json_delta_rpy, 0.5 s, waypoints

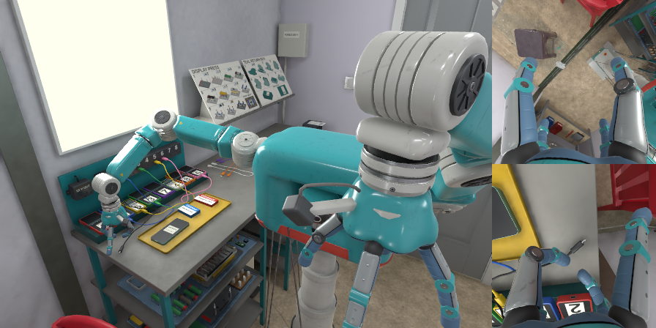R 350 -625 55, -1 1 -100, 59 -81 -1, 20, tips 0 -16 111, 94 0 111, 0 17 111, -92 0 112. L 538 219 488, 0 -1 -100, 0 -100 1, 126, tips 0 73 123, 73 0 123, 0 -73 123, -73 0 123. Base. Camera 803 245 741, -75 -51 -42, -56 83 -2

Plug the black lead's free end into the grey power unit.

{"right": {"position": {"x": 5.3, "y": 2.0, "z": -57.2}, "rotation": {"roll": -0.6, "pitch": -0.3, "yaw": -0.4}, "thumb": {"thumb_x": 0.0, "thumb_y": -0.4, "thumb_z": 0.5}, "index": {"index_x": 2.6, "index_y": 0.0, "index_z": -2.6}, "middle": {"middle_x": 0.0, "middle_y": 0.4, "middle_z": 0.2}, "ring": {"ring_x": -3.9, "ring_y": 0.0, "ring_z": -4.1}}, "left": {"position": {"x": 0.2, "y": 0.1, "z": -0.2}, "middle": {"middle_x": 0.0, "middle_y": -0.1, "middle_z": 0.0}}}
